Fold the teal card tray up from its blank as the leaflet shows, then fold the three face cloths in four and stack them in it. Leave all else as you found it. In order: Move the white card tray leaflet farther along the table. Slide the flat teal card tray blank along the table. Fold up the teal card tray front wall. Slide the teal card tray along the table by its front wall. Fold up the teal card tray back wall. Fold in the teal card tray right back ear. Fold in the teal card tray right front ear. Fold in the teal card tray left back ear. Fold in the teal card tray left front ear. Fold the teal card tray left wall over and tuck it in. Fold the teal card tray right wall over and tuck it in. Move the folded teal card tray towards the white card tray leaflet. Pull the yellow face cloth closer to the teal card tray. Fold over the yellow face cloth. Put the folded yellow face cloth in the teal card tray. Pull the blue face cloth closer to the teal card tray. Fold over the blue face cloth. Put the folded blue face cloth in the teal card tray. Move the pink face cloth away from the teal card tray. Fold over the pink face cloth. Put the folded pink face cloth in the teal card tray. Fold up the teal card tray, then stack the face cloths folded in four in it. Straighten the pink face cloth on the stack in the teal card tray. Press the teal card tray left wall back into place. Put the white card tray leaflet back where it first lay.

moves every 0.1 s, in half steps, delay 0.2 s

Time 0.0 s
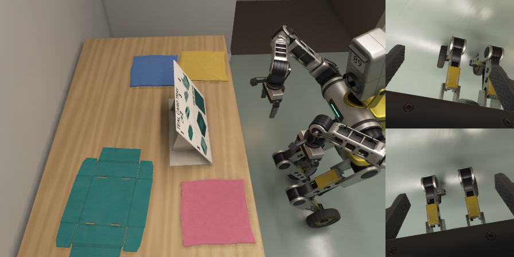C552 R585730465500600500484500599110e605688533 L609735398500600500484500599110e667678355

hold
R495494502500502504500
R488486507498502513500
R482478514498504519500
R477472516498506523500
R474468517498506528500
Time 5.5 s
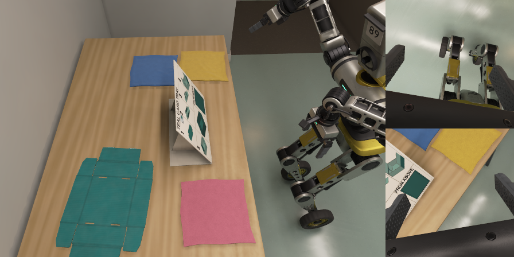C552 R571660518451577542565500576110e630643554 L609702398500600500484500599110e667646355

R500460500e500458500 L500458500e500460500
R500460500e500460500 L500460500e500460500
R500462500e498460499 L500462500e500460500
R500462500e500460500 L500462500e500460500
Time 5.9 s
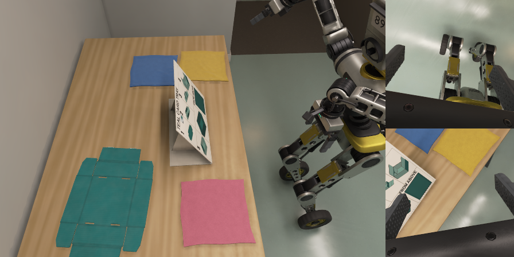C552 R571651518451577542565500576110e630634554 L609693398500600500484500599110e667637355

R500466500e499462502 L500466500e498462499
R500476500e498468504 L500476500e496466498
R500488500e499480502 L500488500e498480499
L500496500
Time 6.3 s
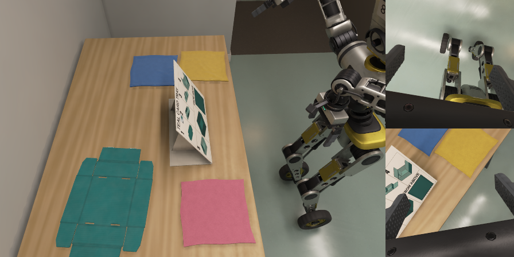C552 R571644518451577542565500576110e630626555 L609686398500600500484500599110e667629355

R500498500
hold
hold
hold
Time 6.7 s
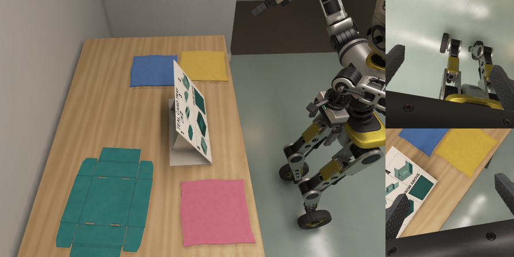C552 R571644518451577542565500576110e630625555 L609685398500600500484500599110e667628355

hold
L498498495499498502500
L496494489501492503500
L496490480502486505500
L494488471502480510500
L491486463504476511500
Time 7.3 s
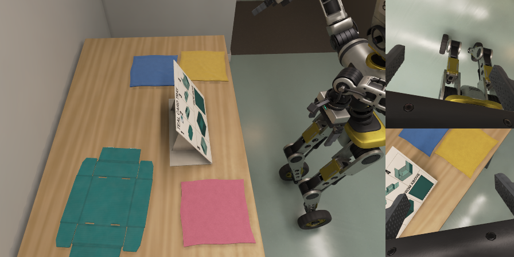C552 R571644518451577542565500576110e630625555 L609684397498600500480499598110e669629354

L490482455507470514500
L491480449508466517500e543516478
L493480444508462517500e547520480
L494480438512458517500e547528476
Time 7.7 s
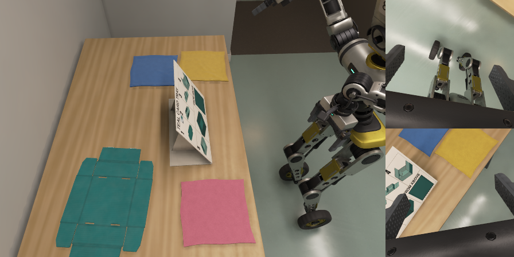C552 R570644518451577542565500576110e630625555 L607681388488599503461493592110e677632349

L494482433516454518500e549538472
L495486431517452519500e547546471
L497492432521452517500e544554472
L498498435525452516500e540560472
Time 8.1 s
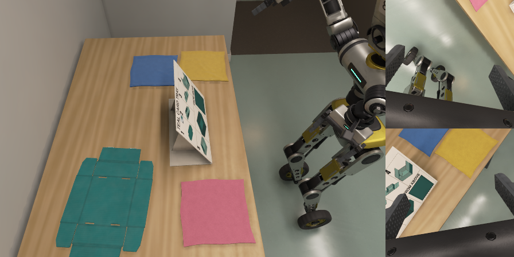C552 R571644518451577542565500576110e630625555 L606677373473596506435477572110e688641343

L496504438531452515500e532566473
L494514446535454510500e521574474
L492524456539458505500e509580476
L487534472545462499500e497582479
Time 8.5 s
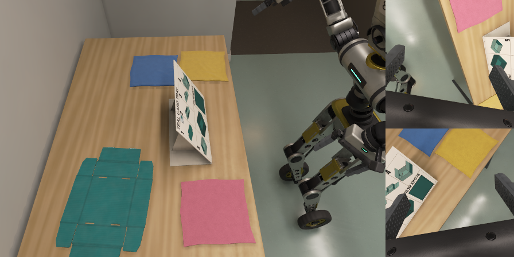C552 R571644518451577542565500576110e630625555 L606676361459590513419458542110e694652338

L483542490550468493500e482582483
L479546508552474487500e468578487
Re500500500 L476548528553482481500e457576493
L472546546552490474500e443568495
